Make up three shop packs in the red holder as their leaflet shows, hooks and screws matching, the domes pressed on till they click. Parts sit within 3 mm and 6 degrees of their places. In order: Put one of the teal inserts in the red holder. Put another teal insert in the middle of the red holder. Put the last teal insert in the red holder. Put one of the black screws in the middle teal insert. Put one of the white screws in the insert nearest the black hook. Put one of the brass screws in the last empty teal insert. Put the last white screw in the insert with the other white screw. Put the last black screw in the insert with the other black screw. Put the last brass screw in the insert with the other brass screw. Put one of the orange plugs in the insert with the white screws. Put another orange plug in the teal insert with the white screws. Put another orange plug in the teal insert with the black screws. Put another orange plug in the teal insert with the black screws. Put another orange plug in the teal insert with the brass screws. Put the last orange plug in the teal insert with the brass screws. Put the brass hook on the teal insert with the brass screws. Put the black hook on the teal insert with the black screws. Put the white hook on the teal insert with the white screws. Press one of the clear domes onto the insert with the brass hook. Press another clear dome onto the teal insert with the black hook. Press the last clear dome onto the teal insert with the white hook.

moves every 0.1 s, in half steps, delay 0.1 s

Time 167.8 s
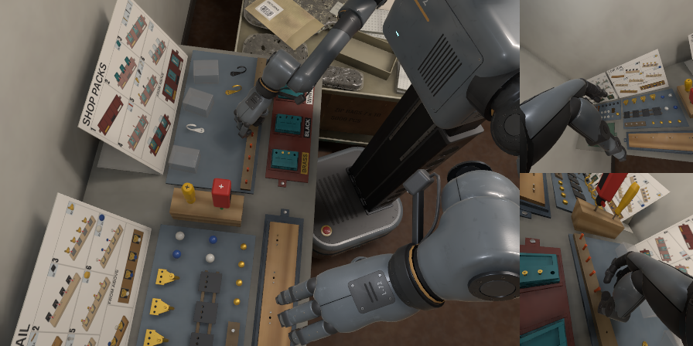C569 R509763384500600500422500437006t518531608i525562609m506544575r487540567e590702462 L531635259500600500594500534096t517513622i529394623m506393625r482393621e630634253

R498506499
hold
R500502500
hold
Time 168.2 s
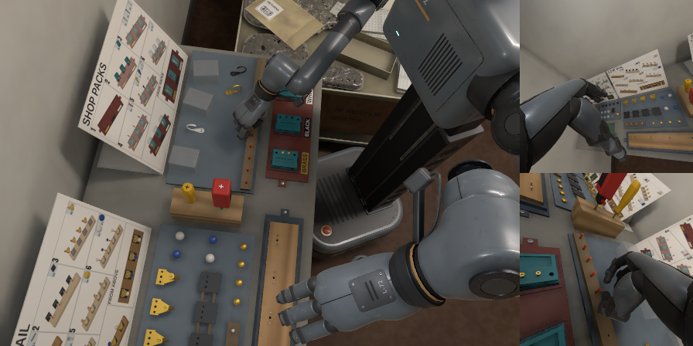C569 R509764383500600500422500438006t518531608i525562609m506544575r487540567e590702461 L531635260500600500594500534096t517513622i529394623m506393625r482393621e630634253

hold
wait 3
R501506498
R503514497
R503518497
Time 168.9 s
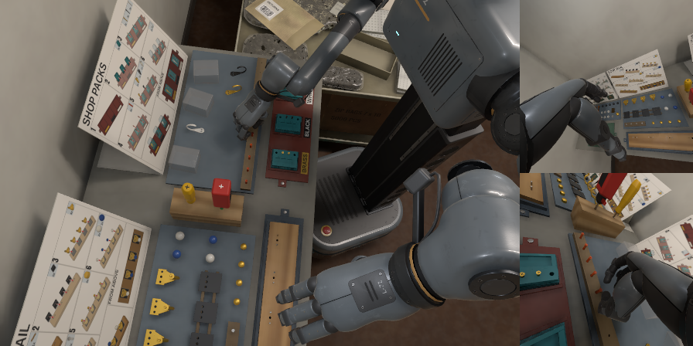C569 R509765383500600499422500438006t518531608i525562609m506544575r487540567e590702461 L531635260500600500594500534096t517513622i529394623m506393625r482393621e630634253

R501518498
R500514500
R499510502
R500506500
